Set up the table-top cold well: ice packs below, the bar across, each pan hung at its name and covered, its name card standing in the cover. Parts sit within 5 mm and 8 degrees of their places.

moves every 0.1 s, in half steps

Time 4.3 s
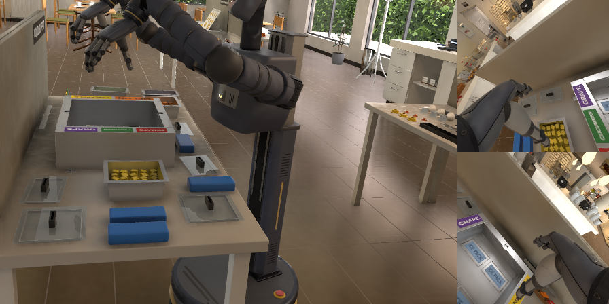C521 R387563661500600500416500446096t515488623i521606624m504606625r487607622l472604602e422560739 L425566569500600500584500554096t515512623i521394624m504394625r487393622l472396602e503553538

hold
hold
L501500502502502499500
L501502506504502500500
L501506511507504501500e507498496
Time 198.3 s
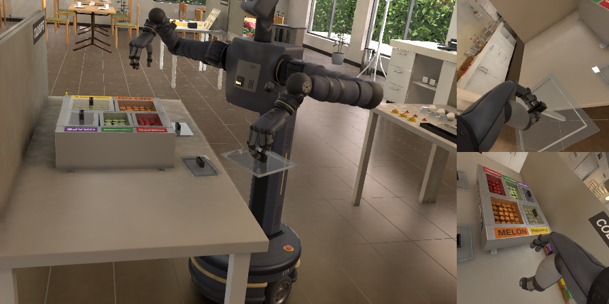C521 R418593736500600500450500414068t515505625i524588625m506588625r490540566l479539560e444582826 L532615560500600499580500560009t515465624i524441625m507441625r490457556l478458551e621578613

L405480597501510502500e468486483
L406482599501510502500e461488478
L406482599500510500500e449490473
L405484597500510500500e436484471
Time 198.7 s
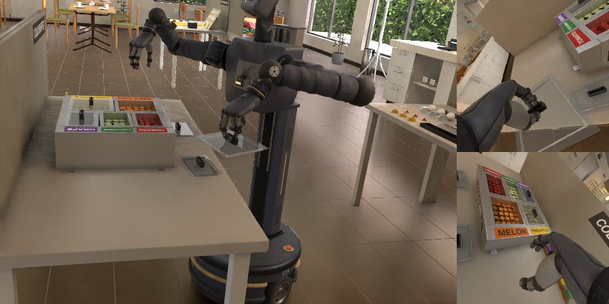C521 R418593736500600500450499414068t515505625i524588625m506588625r490540566l479539560e444582826 L511611581500600499584501554009t515465624i524441625m507441625r490457556l478458551e613575609

L405486597503510501500
L406484599501510502500
L406484599500510500500
L406486599500510500500
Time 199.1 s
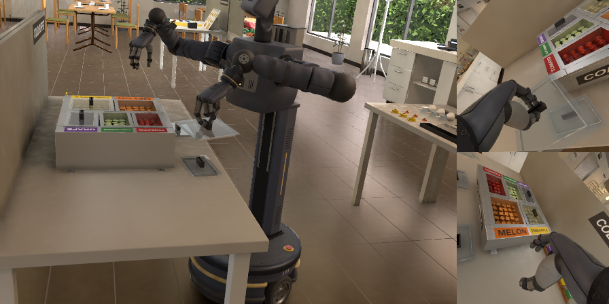C521 R418593736500600500450500414068t515505625i524588625m506588625r490540566l479539560e444582826 L491608602499600499588501548009t515465624i524441625m507441625r490457556l478458551e595572603

L406486599501510502500e397478485
L406488599501510502500e390474494
L405488597500510500500e383476502
L406488599500510500500e379482511
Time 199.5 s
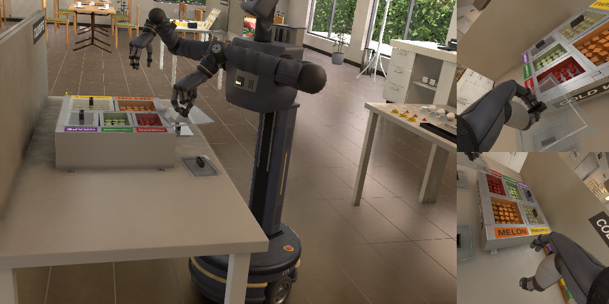C521 R418593736500600500450500414068t515505625i524588625m506588625r490540566l479539560e444582826 L471606624499600499591501541009t515465624i524441625m507441625r490457556l478458551e571567601

L406488599501510502500e380482522
L406490599501510502500t500485495e381480532
L406492599498510501500
L406492599498510501500
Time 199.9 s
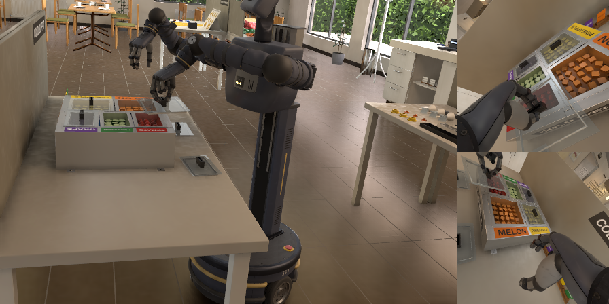C521 R418593736500600500450500414068t515505625i524588625m506588625r490540566l479539560e444582826 L450604645499600499594501535009t515465624i524441625m507441625r490457556l478458551e545563608

L406494599501510502500
L407498598501510502500e397492567
L410502594499508503500e404492575
L421510581499508503500e421504568
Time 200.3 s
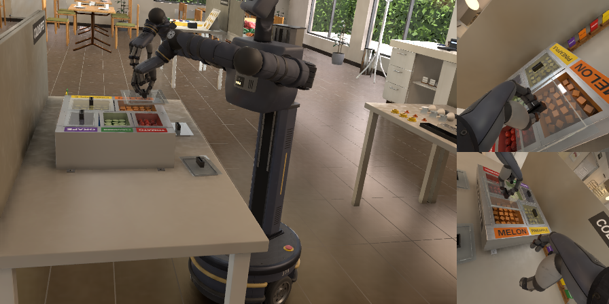C521 R418593736500600500450500414068t515505625i524588625m506588625r490540566l479539560e444582826 L431604666499600499596502528009t514465624i524441625m507441625r490457556l478458551e522562623

L438518565501506502500e438510558
L464526535501504502500
L488528511
L499520498
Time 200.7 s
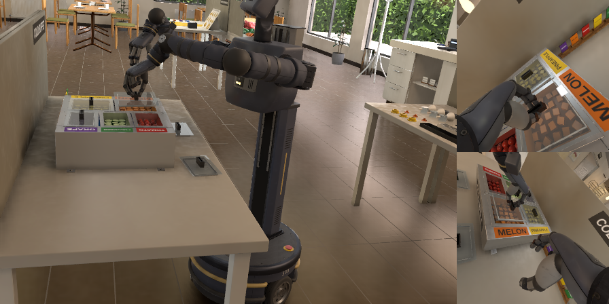C521 R418593736500600500450500414068t515505625i524588625m506588625r490540566l479539560e444582826 L424610673498600500597502526009t514465624i524441625m507441625r490457556l478458551e514565631

L502510499
hold
hold
hold
hold
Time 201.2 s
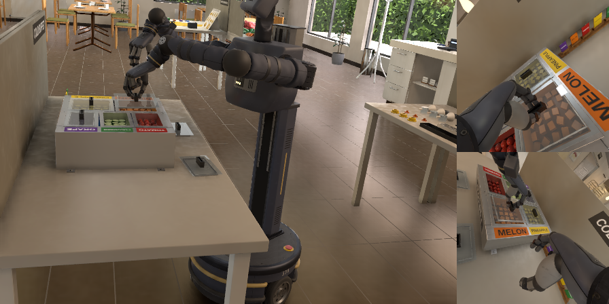C521 R418593736500600500450500414068t515505625i524588625m506588625r490540566l479539560e444582826 L424611673498600500597502526009t514465624i524441625m507441625r490457556l478458551e514565630

hold
hold
L503498501
hold
hold
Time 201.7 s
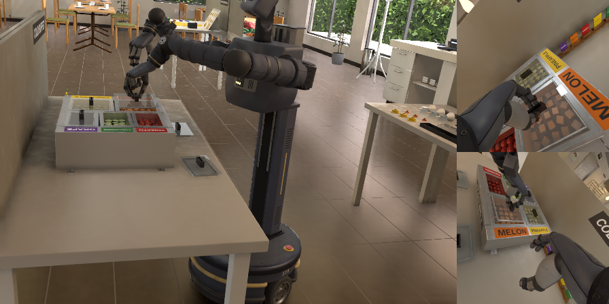C521 R418593736500600500450500414068t515505625i524588625m506588625r490540566l479539560e444582826 L424610673498600500597502526009t514465624i524441625m507441625r490457556l478458551e514565630

hold
L502502499497500499500
L503504501495500498500
L504506503493502499500
L502508504493502499500
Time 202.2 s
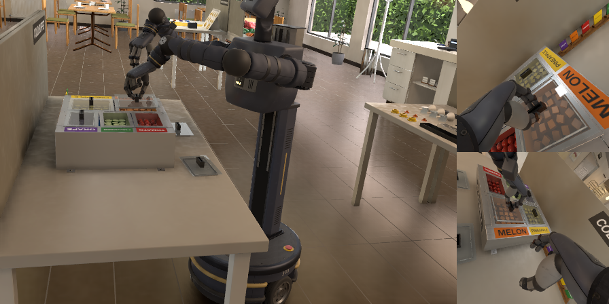C521 R418593736500600500450500414068t515505625i524588625m506588625r490540566l479539560e444582826 L425611673498600497597502525009t514465624i524441625m507441625r490457556l478458551e514565631

L502514504
L501518502
L502518499
L502514499
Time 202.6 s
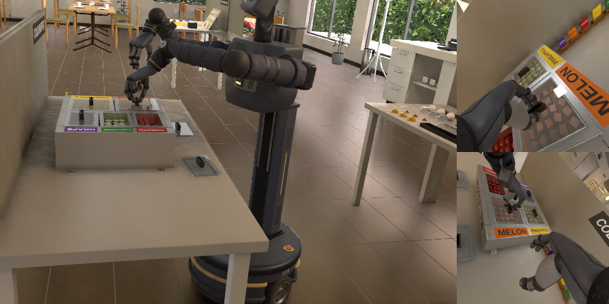C521 R418593736500600500450500414068t515505625i524588625m506588625r490540566l479539560e444582826 L425615673499600495597503525009t514465624i524441625m507441625r490457556l478458551e513567631

hold
L500502500t502485495
hold
hold
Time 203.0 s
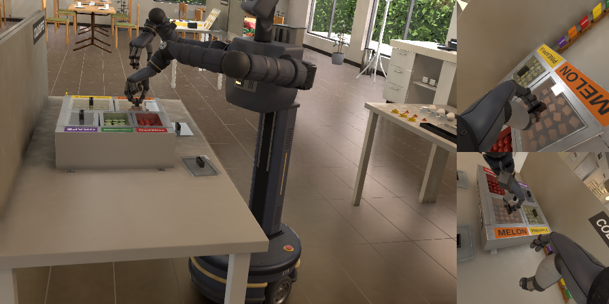C521 R418593736500600500450499414068t515505625i524588625m506588625r490540566l479539560e444582826 L425616673499600495597503525009t515465624i523441625m507442625r490457556l478458551e513567631

Lt501488496i499506498m499507497
L500500500t500496499i500502499m500502499
Lt500501500i500499500m500499500
Lt500502500i500498500m500498500
Lt500503500i500497500m500497500
L500496500t500504500i500496500m500496500
L500478500t500504500i500496500m500495500r500502504l500501501
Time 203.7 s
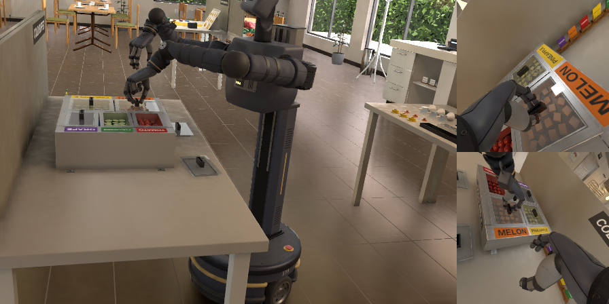C521 R418593736500600500450500414068t515505625i524588625m506588625r490540566l479539560e444582826 L425615673499600495597503525017t515469624i524438625m507438625r490457556l478458551e513567631

L504458495t500503500i500497500m500496500r500501503l501502505
L524446478500498500500i500498500r500502507l500501504
L549448456r500501504l500501503e546468459
L572470432502496499500r500500503l500500502e571480437
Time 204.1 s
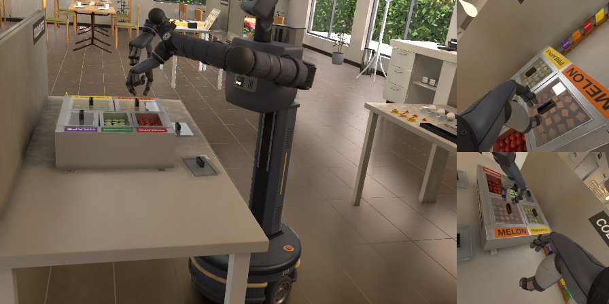C521 R418593736500600500450499414068t515505625i524588625m506588625r490540566l479539560e444582826 L430605669499600495597503526023t515472624i524434625m507434625r490459562l478460556e518562627

L589498416502496499500r500500502e587500426
L595516410504496498500r500500502l501500502e600516424
L595522410504494498500r500500502e604518432
L594526413r500500502l500500502e609522441
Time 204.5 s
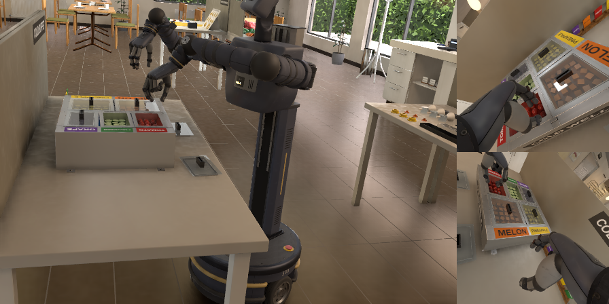C521 R418593736500600500450500414068t515505625i524588625m506588625r490540566l479539560e444582826 L449607650499600497596502529023t515472624i524434625m507434625r490459564l479460558e539563611

L592528414502496499500e612526451
L592532414502494499500r500501501l500500501e615528461
L591534412502494499500e616528471
L590540415504496498500e619528481
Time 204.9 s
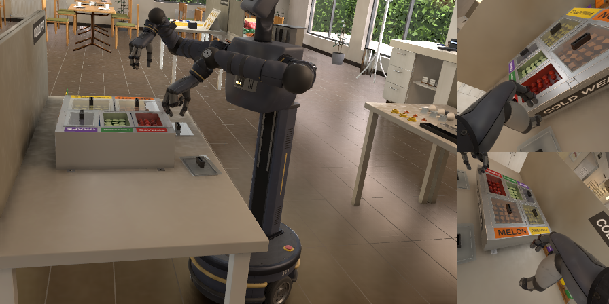C521 R418593736500600500450500414068t515505625i524588625m506588625r490540566l479539560e444582826 L469614631499600498594502533023t515472624i524434625m507434625r490460566l478460559e564569602

L587546417504496498500e620530490
L583556421502496499500e611534499
L576564430502496499500e597530507
L557570449
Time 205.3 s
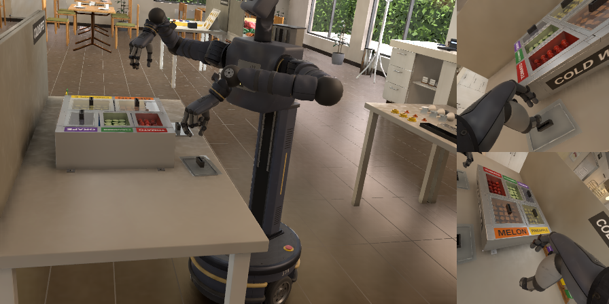C521 R418593736500600500450500414068t515505625i524588625m506588625r490540566l479539560e444582826 L487625614500600500593500536023t515472624i524434625m507434625r490460566l478460559e588576601

L535570468
L515556485
L503538496
L500518500
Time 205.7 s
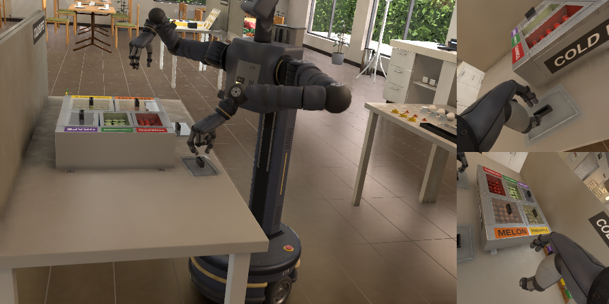C521 R418593736500600500450500414068t515505625i524588625m506588625r490540566l479539560e444582826 L491637610500600500593500536023t515472624i524434625m507434625r490460566l478460559e593581602

L500506500
hold
hold
L498506501500498500500
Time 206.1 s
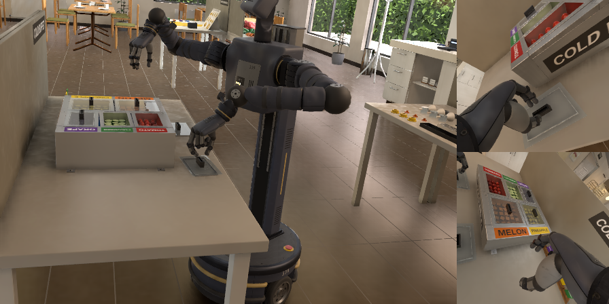C521 R418593736500600500450500414068t515505625i524588625m506588625r490540566l479539560e444582826 L491638610500600500593500536023t515472624i524434625m507434625r490460566l478460559e593581602

L496514502
L496522502
L497528499
L500526500
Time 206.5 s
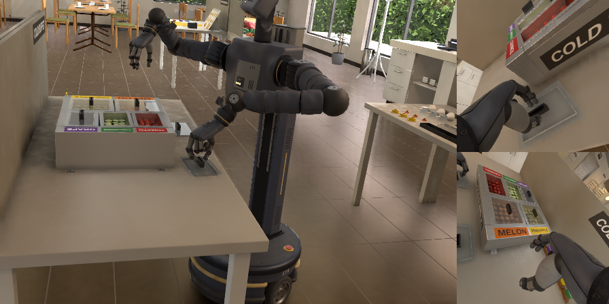C521 R418593736500600500450500414068t515505625i524588625m506588625r490540566l479539560e444582826 L491644610500600500593500537023t515472624i524434625m507434625r490460566l478460559e592583602

L500518500
L500508500
hold
hold
L500502500t500496500i500503500m500504500
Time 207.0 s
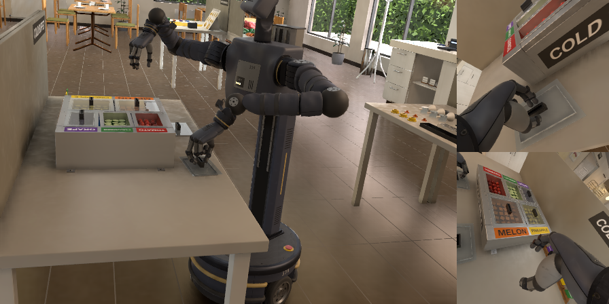C521 R418593736500600500450500414068t515505625i524588625m506588625r490540566l479539560e444582826 L491645610500600500593500537023t515472624i524434625m507434625r490460566l478460559e592584602

Lt500495500m500505500
Li500504500m500505500
Lt500496500i500504500m500505500
Lt500496500m500505500
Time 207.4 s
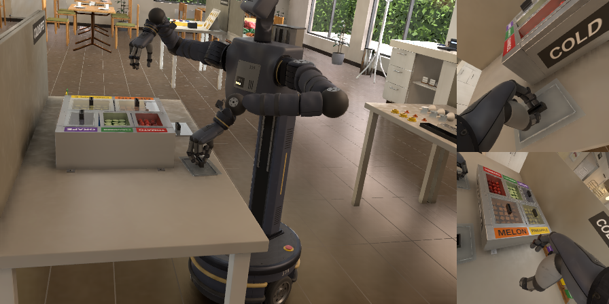C521 R418593736500600500450500414068t515505625i524588625m506588625r490540566l479539560e444582826 L491645610500600500593500537013t515467624i524439625m507440625r490460566l478460559e591585602

Lt500498500i500504500m500502500
Lt500501500i500504501m499500500
L500496500t500498499i500500501m499502499
L501476502t501491498i499501499m500505498r500500499
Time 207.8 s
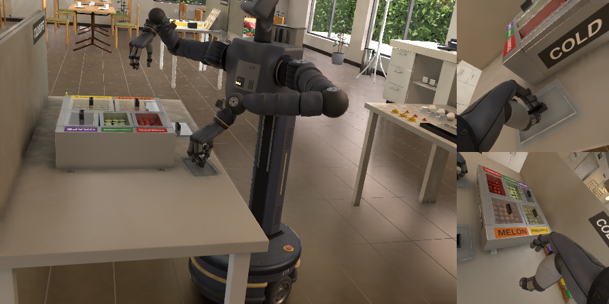C521 R418593736500600500450500414068t515505625i524588625m506588625r490540566l479539560e444582826 L491645610500600500593500537012t515468625i524441626m506441626r490460566l478460559e591584602

L500450500t502484495i499504497m500507497r500500497l501500498
Re501500502 L496412502t502481493i499508496m500509496e502462499
L493380504t501483494m499509496r500500497l501499497e493450499
L481364508r500500497e478446498
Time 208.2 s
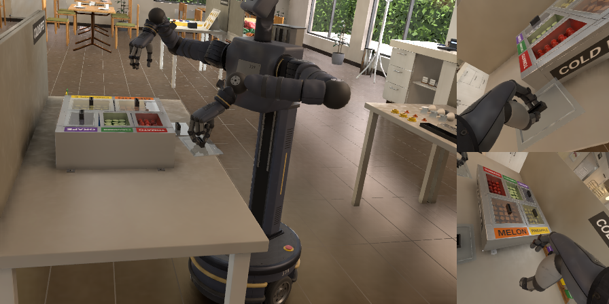C521 R418593736500600500450500414068t515505625i524588625m506588625r490540566l479539560e444582826 L489624611500600500593500537009t515465624i524441625m506441625r490460563l479460556e592577602

L467366515500502500500r500500497l500500498e464444497
L445378525500504500500r500500497l500500498
L421394536500506500500
L398430546498508501500r500499497l500499498
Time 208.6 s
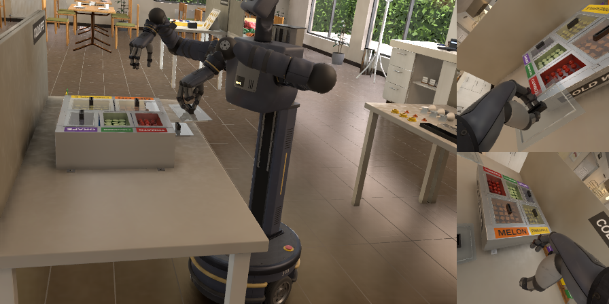C521 R418593736500600500450500414068t515505625i524588625m506588625r490540566l479539560e444582826 L476600617499600500594501534009t515465624i524441625m506441625r490460559l479460554e579566601

L381466553498508501500
L374500557501508502500e373486521
L377520555499506503500r500499498l500499498e384492529
L399538545499506503500
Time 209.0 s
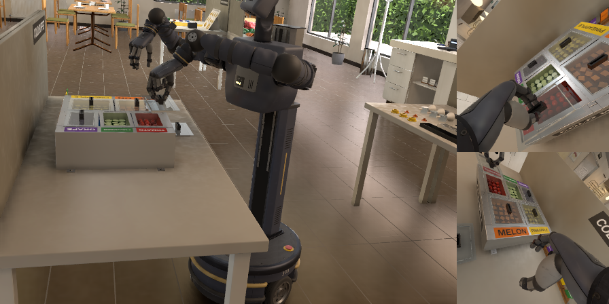C521 R418593736500600500450500414068t515505625i524588625m506588625r490540566l479539560e444582826 L450600629499600499596501528009t515465624i524441625m506441625r490459557l478458552e552562606

L425550534499504503500
L458550516r499498499
L486542503
L501524497
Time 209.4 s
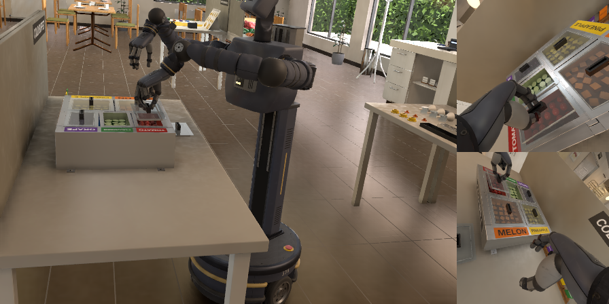C521 R418593736500600500450500414068t515505625i524588625m506588625r490540566l479539560e444582826 L442610632499600499596502527009t515465624i524441625m506441625r490457556l478458551e541567609

L504512498
hold
hold
hold
hold
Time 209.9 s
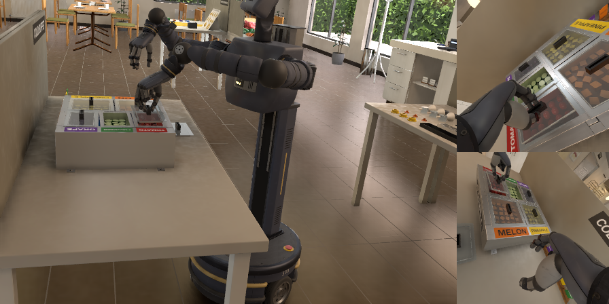C521 R418593736500600500450500414068t515505625i524588625m506588625r490540566l479539560e444582826 L442611632498600499596502527009t515465624i524441625m506441625r490457556l478458551e542568609

L503500501498502501500
L503504501496504500500
L503508501495506498500
L503510501
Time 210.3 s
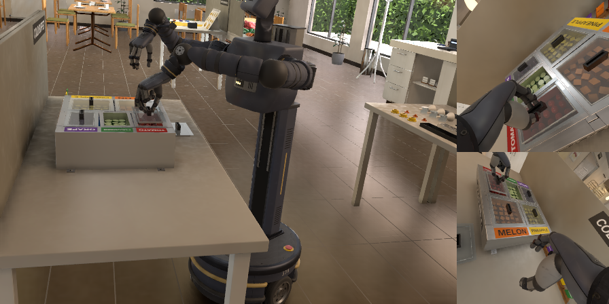C521 R418593736500600500450500414068t515505625i524588625m506588625r490540566l479539560e444582826 L443612632498600497597502524009t515465624i524441625m506441625r490457556l478458551e542568609

L502514499
L502518499500502500500
L502516499
L500514500
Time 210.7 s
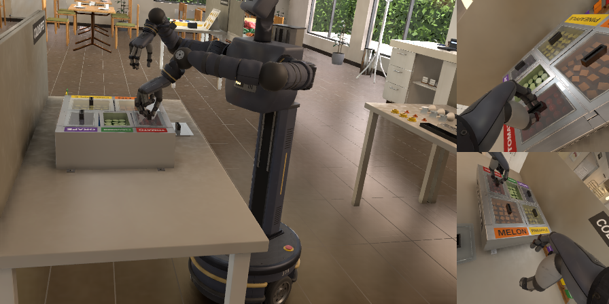C521 R418593736500600500450500414068t515505625i524588625m506588625r490540566l479539560e444582826 L443615632498600497597502523009t515465624i524441625m506441625r490457556l478458551e542570608

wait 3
Lt501492498i499504499m500505498
Lt499500500i500500501m500501500
L500500500t500501500i500498500m500498500
Lt500502500i500497500m500497500
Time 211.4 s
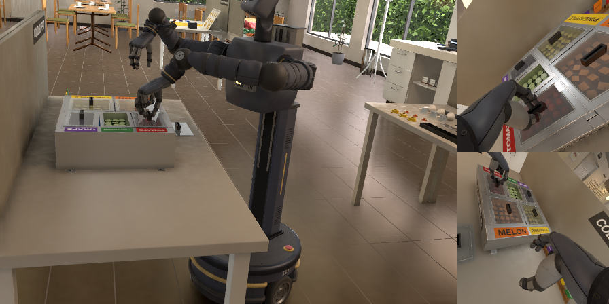C521 R418593736500600500450500414068t515505625i524588625m506588625r490540566l479539560e444582826 L443615632498600497597502523013t515467624i524439625m506440626r490457556l478458551e542570608

L500498500t500503500i500496500m500496500
L500494500t500505500i500495500m500494500r500501502l500501501
L500476500i500497500r501504503l501502505
L503458505i500498500r500501505l500501503e502470504
